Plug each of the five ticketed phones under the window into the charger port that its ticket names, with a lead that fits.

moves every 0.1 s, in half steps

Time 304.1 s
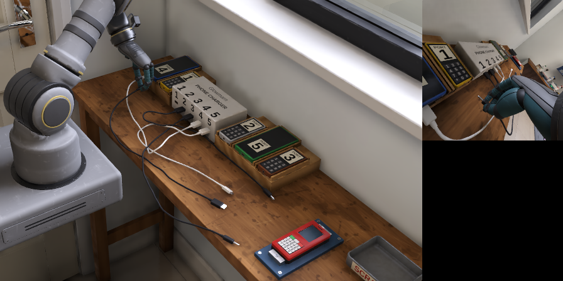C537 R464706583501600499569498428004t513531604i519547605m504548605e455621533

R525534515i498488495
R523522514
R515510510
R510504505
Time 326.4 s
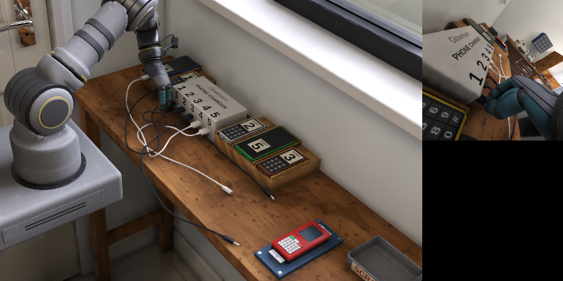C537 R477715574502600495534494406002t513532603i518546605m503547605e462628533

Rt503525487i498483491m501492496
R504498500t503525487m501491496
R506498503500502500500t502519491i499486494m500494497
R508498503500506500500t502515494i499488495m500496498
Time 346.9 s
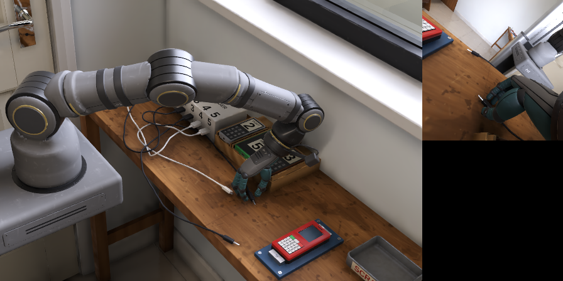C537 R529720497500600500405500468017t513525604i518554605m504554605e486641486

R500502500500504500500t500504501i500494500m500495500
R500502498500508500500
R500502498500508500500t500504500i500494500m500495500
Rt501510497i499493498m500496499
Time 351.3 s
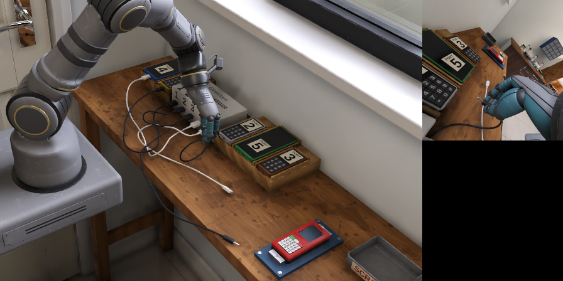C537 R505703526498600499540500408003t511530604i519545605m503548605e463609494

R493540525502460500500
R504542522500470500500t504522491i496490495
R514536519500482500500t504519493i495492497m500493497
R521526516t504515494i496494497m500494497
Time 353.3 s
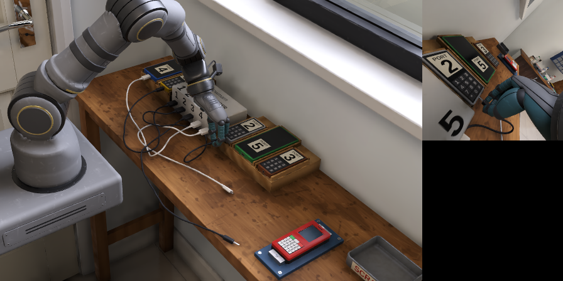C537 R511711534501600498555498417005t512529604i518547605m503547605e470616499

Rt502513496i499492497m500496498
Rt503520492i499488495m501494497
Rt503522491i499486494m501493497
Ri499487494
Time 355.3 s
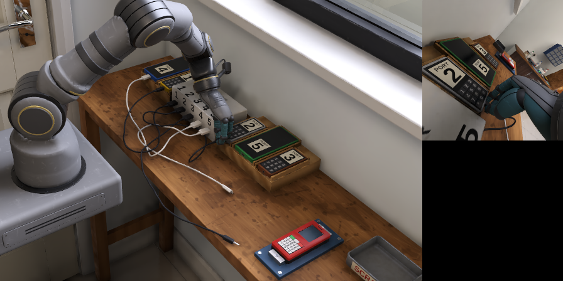C537 R513711536502600497547496412002t509531604i518545605m501548605e473620501

Rt510533481i498478487m503485492
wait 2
R506500505500500500500t505518493i499488495m502492497
R504500502t499500500i500500501m499500500
R502500502t500499500i500501500m499501500
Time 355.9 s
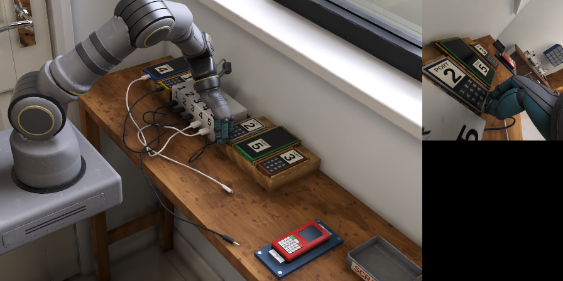C537 R514711536502600497546496411004t508530604i518546606m502549606e473620502

R500500500t500499500i500501500m499501500
R498500498t501499499i500502499m500501499
R496500498t501498499i500503499m500502499
R494498495500496500500t502494500i500507499m500505499
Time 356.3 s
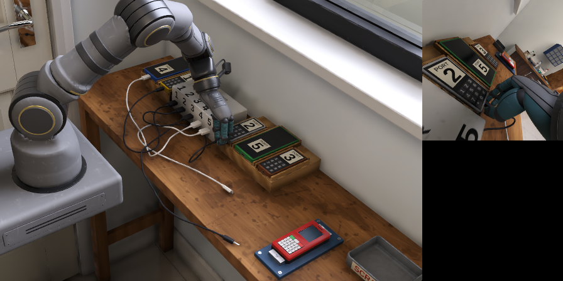C537 R513711536502600497547496412009t509528603i518549605m501551605e473620501

R493498493502492502500t503495501i500507500m502505500
R489496493504486502500t503497501i500504500m502502500
R487496491504480504500
R483494488504480504500t502501500i500499500
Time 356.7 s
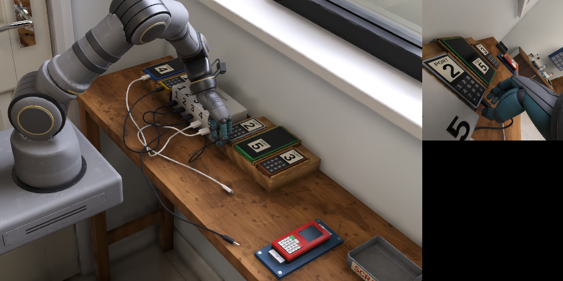C537 R512711535501600498552498415018t512524604i518554605m503554605e471617499

R481496488502484504500t501501500
R487496491502490502500
R492498495
hold
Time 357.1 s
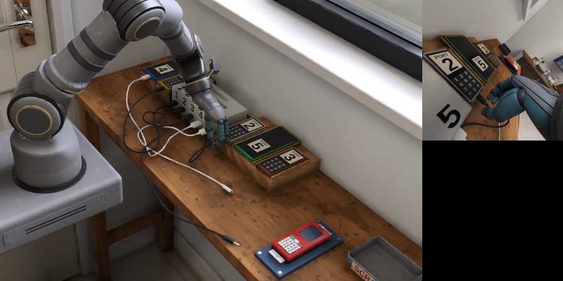C537 R509710534500600500558500419016t512525604i518553605m503554605e469614497

hold
hold
R498488498
R496476496500502500500
R495468493500506500500
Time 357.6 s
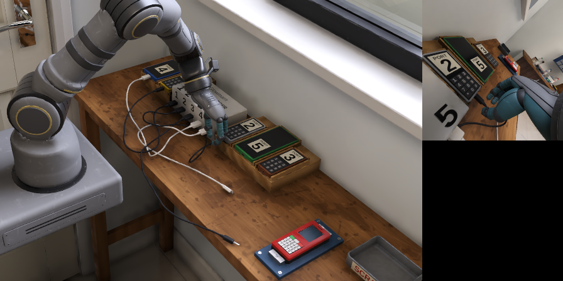C537 R509708534500600500558500419016t512525604i518553605m503554605e468613497

R495464491500514500500t500499500i500501500
R497466488500526500500
R500468482500538500500
R503478474500546500500
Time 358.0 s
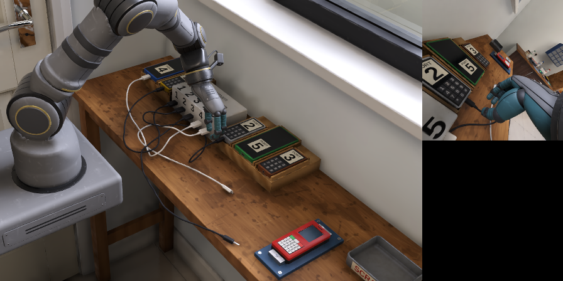C537 R508703531500600500545500411018t512524604i518554605m503554605e465611496

R507486469500550500500
R509492467500550500500
R512496465500550500500
R512498465500550500500
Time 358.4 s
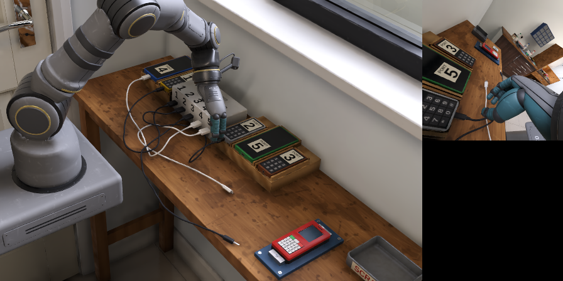C537 R509701526500600500519500402018t512524604i518554605m503554605e467612495

R510500463500550500500
R510502463500550500500
R510502465500550500500
R510504463498550500500
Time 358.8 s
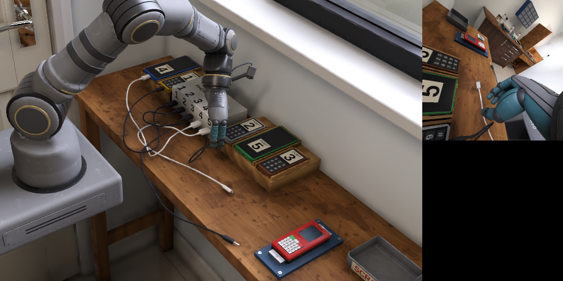C537 R511702520500600500490500400018t512524604i518554605m503554605e469614494

R510504463500550502500
R508506463500550502500
R508506465500550500500
R505512466498550500500
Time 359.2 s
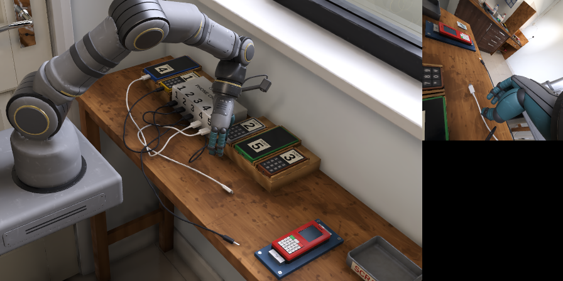C537 R512703515500600500466500406018t512524604i518554605m503554605e471617492

R505516468500550500500
R507520471500550500500
R505522470500550500500e520524478
R505526472500548500500
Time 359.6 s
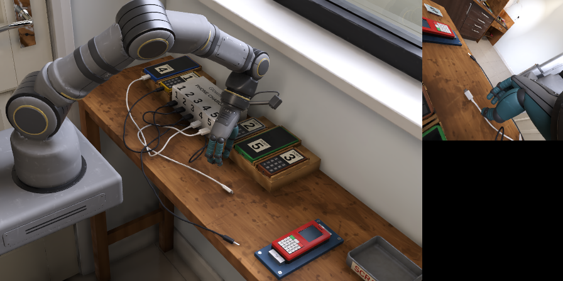C537 R513706510500600500438500421018t512524604i518554605m503554605e474620490

R505528474500544500500
R504528478500534500500
R504526480500522500500
R501520486
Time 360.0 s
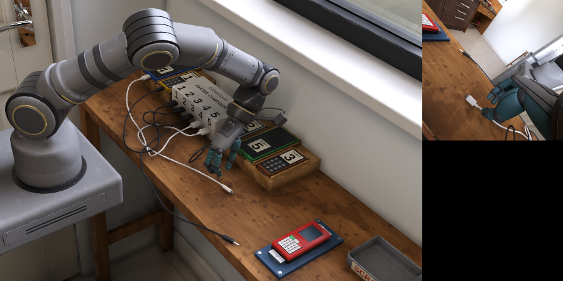C537 R514711506500600500425500434018t512524604i518554605m503554605e477623487

hold
hold
hold
hold
R506502499496500504500t500505500i500497500m500495500
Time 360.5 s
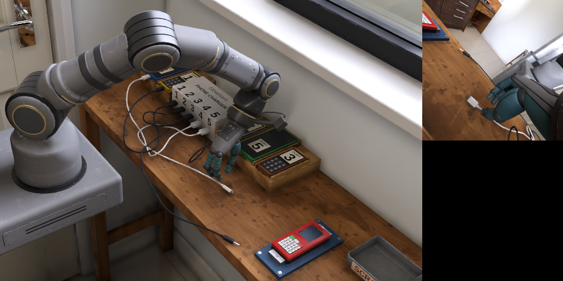C537 R514712505500600500424500435017t512524604i518554605m503554605e477624487

R510506497493500507500
R515508495486498515500i500497500
R515510495482498520500t501503500i500499500m500499500
R514512497477498526500t502514495i500492497m501496498
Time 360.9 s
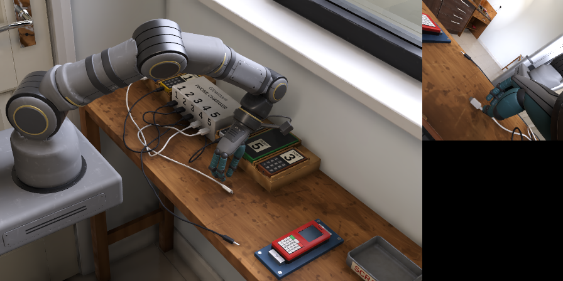C537 R516713504491599493425489435008t513529604i518551605m503549605e480629489

R514514497475498528500t500502500i500499500m500499500
R514516497473498529500t501511496i499493498m500496499
R512516497475498528500t499493502i500503502m500502501
R511516495480498522500i500502502e517564550
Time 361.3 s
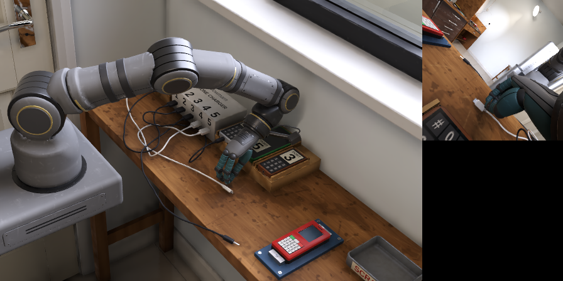C537 R517715503476595479429468437001t513534603i517548605m503548605e486641496

R510512497484498515500e505544547
R506508499491498509500e500524536
R504502500496498504500
Ri500500499
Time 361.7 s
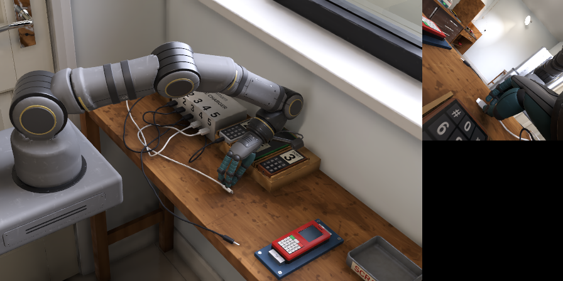C537 R518716503471592474432461438008t512529604i517550606m504549605e487647502

hold
hold
hold
R498504498
R498508496502500498500
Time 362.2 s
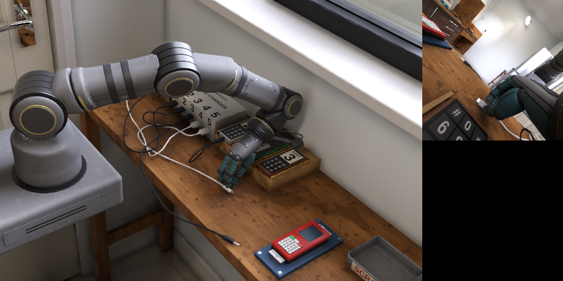C537 R518717503471592474432461438008t513529604i518550605m504549605e486647502

R498512498
R500512498
R500512500
R502510500500500498500
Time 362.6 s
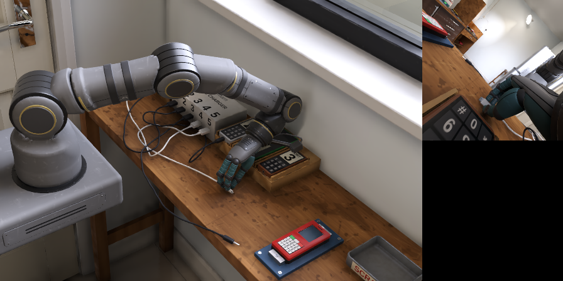C537 R518719503472592474432462438009t513529604i518550605m504550605e487647502

R498508498505500494500
R496506496509500489500t500498500i500501500m500501500
R493506493511502487500
R491506491511502487500
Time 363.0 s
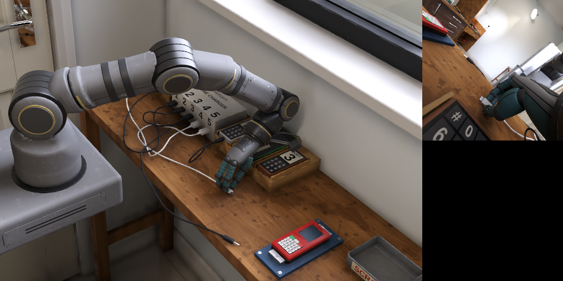C537 R518719502477595478429468437010t512529604i518552605m504552606e486644500

R487504489513504487500t500497501
R483506484516506483500t501495501i500501500m500501499
R480506482518510480500t500495501m500501500
R480506482520510478500t501495501
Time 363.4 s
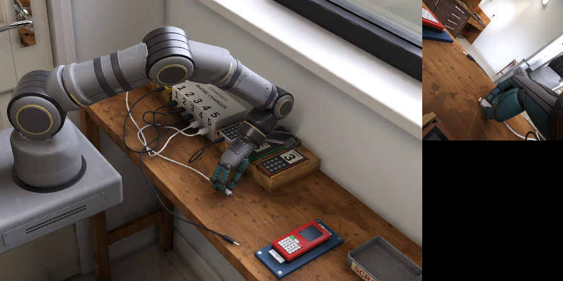C537 R516719501486598488425482437015t512525604i518553605m504553605e484635495

R481508484522510476500
R485508486521508474500t501502500i500498500m500497500
R489508489516504481500t501507500i500496500m500496500
R493506493509502489500m500496500
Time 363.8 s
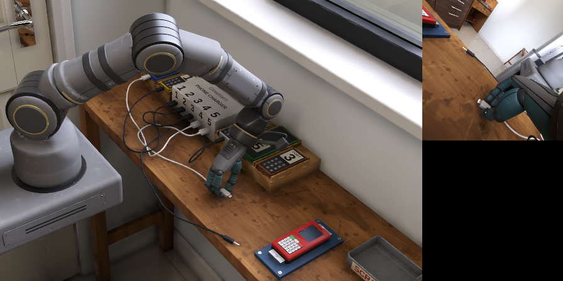C537 R514720499499600499421499438014t512523605i518550605m504550605e479626489

Rt501505499i500499500m500499500
Rt502516495i500492497m500495498
Rt503527490i499485494m500491496
Rt504534483i499479490m501487494
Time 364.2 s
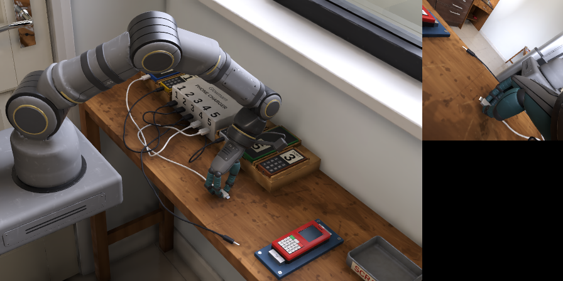C537 R514720499501600500421500439007t513528604i517548605m503548605e478625488

Rt505536480i498477488m501486493
Rt504533482i499478489m500488494
Rt504529485i499481491m499489494
Rt503525489i499485493m500491496
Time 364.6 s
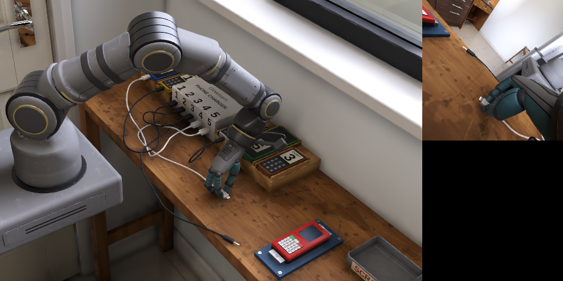C537 R514720499500600500421500439006t513529604i519547605m503548605e478625488

R500502500t502518493i499489495m501494497
Rt501514496i498492497m500495498
Rt501510497i497495498m500496498
R500498500t501507498i498497499m500497499
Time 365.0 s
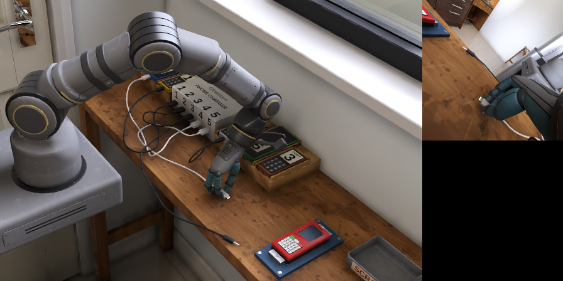C537 R514720499500600500421500439008t512528604i518548605m503549605e478625488

R500492500t501506498
R500486502t501508497i499495498m500496498
R500480502500498500500t501514496i499491497m500494498
R498478502500490500500t502520493i499487495m500493497
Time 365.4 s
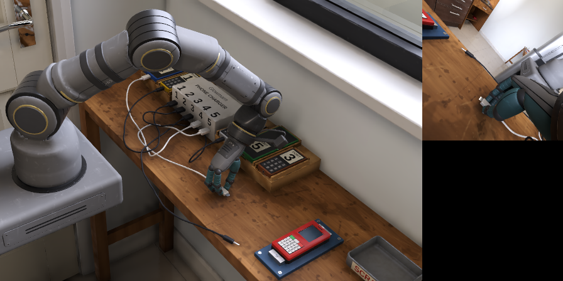C537 R514718499500600500421500438008t513528604i517548605m503548605e478624488

R498478504500478500500t503528488i499483492m501490495
R497478508500466500500t503525489i500484492m501491495
R497482512500458502500t502521491i499487494m501492496
R499482514498454502500t501518493i495491496m500493497
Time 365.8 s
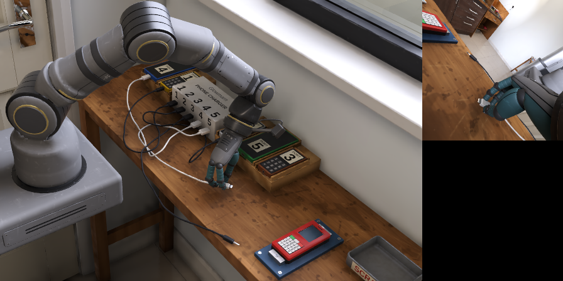C537 R513714500500600500434500425005t511529604i522546604m504548605e475621489

R498486516498452502500t503515495i494494498m500494498
R498488520498452500500t502509498i497495499m500496499
R496490520500452500500t502508498i499495499
R496492520500450500500t502507498i499495498m500497498
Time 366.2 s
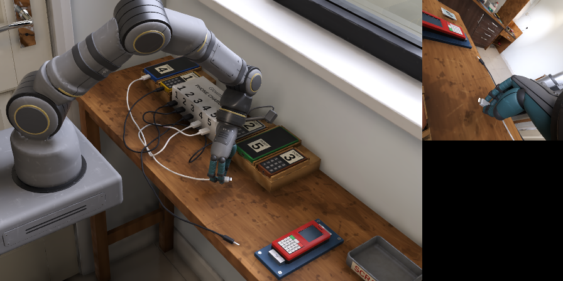C537 R513712503500600499457499410007t512529604i518548606m503548606e473618491

R496492520500450500500t502505499i499496499m500497499
R498492522500450500500t501504499i499497499m500498499
R498492522498452500500
R500492522498452500500t500499500i500502500m500503500
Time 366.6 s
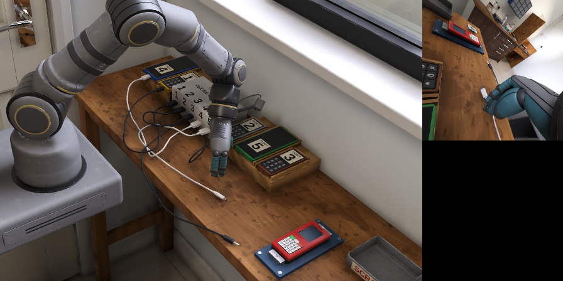C537 R512711506500600499480499402001t513532604i517546605m503546605e470615493

R502494522498452502500t500498501
R504494522500450500500
R504496520500450500500
R506496521500450500500
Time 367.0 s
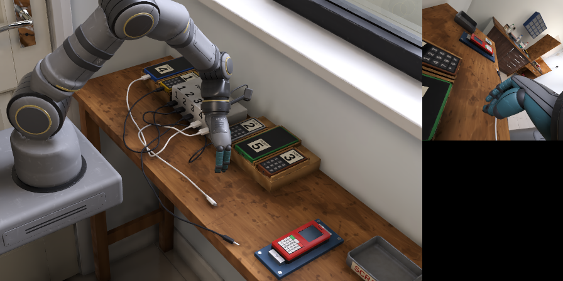C537 R513710510501600498511498401006t513530605i517549605m503549605e467612494

R506498521500452500500
R508498521500452500500
R510500519500452500500
R512500519498452500500
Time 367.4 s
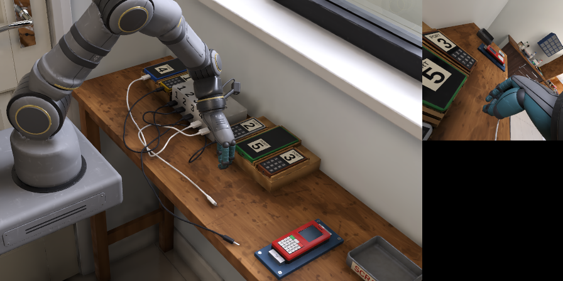C537 R514710513501600498535498406006t513530605i517549605m503549605e464610495

R514502517498452500500
R514502517500460500500
R517502516500470500500
R517502514500482500500
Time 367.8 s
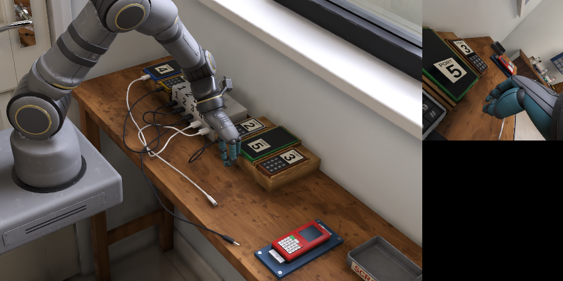C537 R516711516501600498557497418006t513530605i517549605m503549605e463609495

R517502512
R515502510
hold
hold
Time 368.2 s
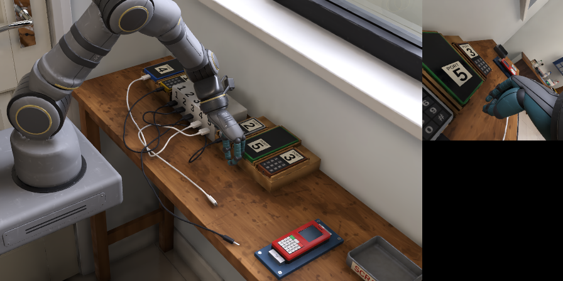C537 R518711518501600498559497419006t513530605i517549605m503549605e464610495

hold
hold
R500500500
hold
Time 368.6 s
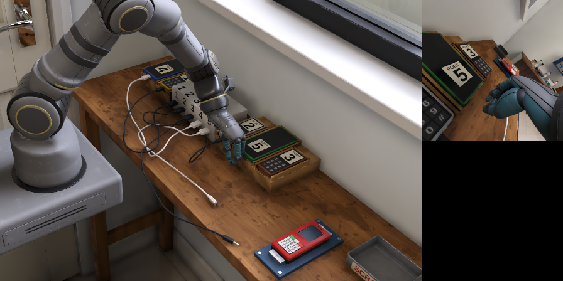C537 R519711518501600498559497419006t513530605i517549605m503549605e464610495

hold
hold
hold
hold
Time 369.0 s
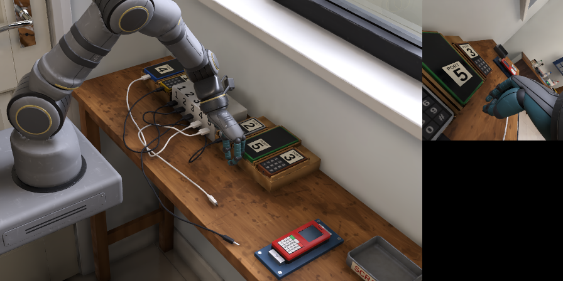C537 R519711518501600498559497419006t513530605i517549605m503549605e464610495

hold
hold
hold
hold
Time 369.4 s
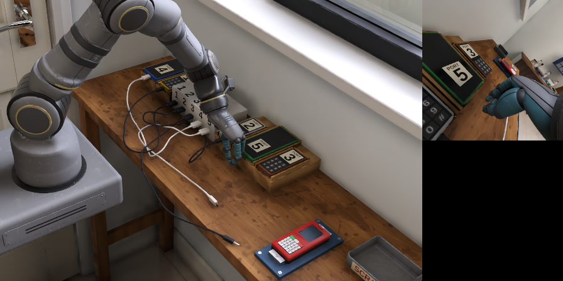C537 R519711518501600498559497419006t513530605i517549605m503549605e464610495

hold
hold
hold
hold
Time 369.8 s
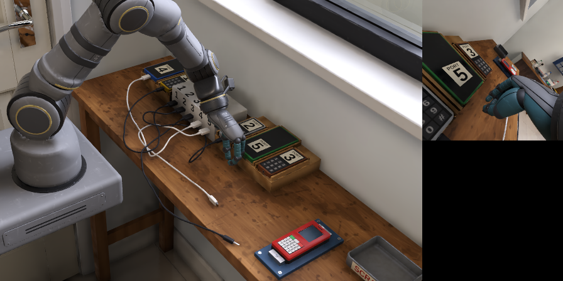C537 R519711518501600498559497419006t513530605i517549605m503549605e464610495

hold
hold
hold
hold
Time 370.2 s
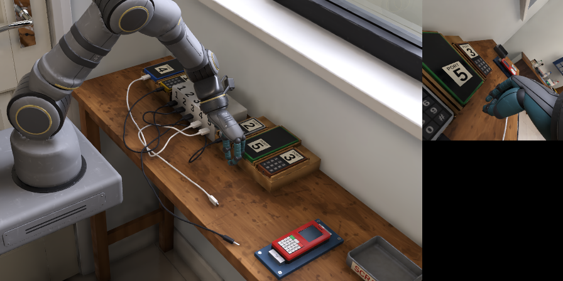C537 R519711518501600498559497419006t513530605i517549605m503549605e464610495

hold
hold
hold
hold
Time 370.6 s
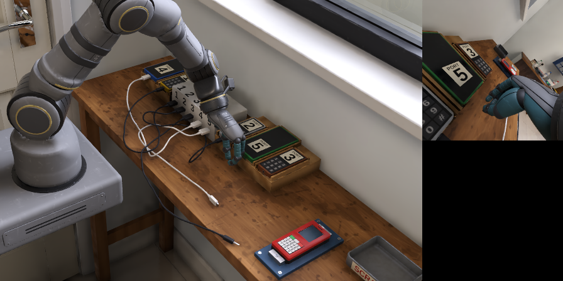C537 R519711518501600498559497419006t513530605i517549605m503549605e464610495

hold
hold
R497498494500506500500t500498500i500501500m500501500
R491498489500514500500t500494500i500506500m500505500
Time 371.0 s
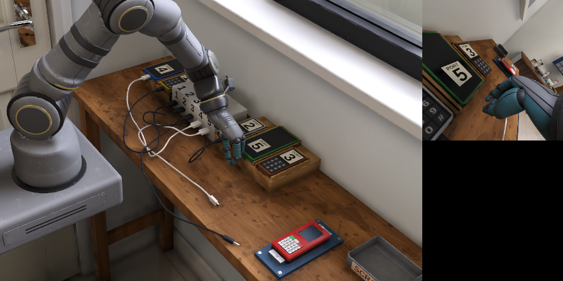C537 R518711517501600498558497418008t512529605i517549605m503550605e464610495

R487498485500526500500
R486498483502536500500i500504500
R486500483502544500500
R486498481502548500500
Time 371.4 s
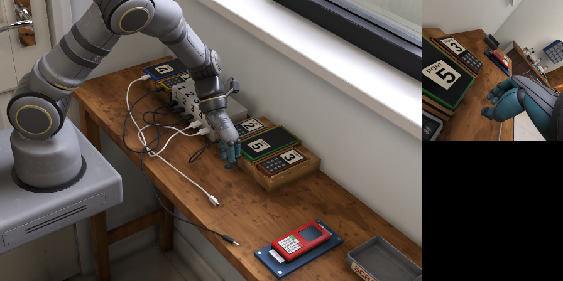C537 R516711515501600498543498410017t512524605i518554605m503554605e465610495

R486500481500550500500
R486500481500550500500
R486500481500550502500
R486500481500548502500
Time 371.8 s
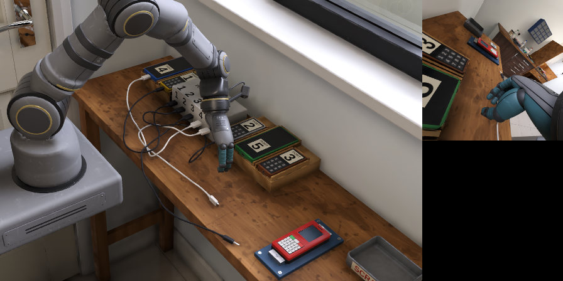C537 R513711511500600498513498401017t512524605i518554605m503554605e467612495

R486500481500548502500
R488500479500548500500
R488500479500550500500
R488502479502550500500
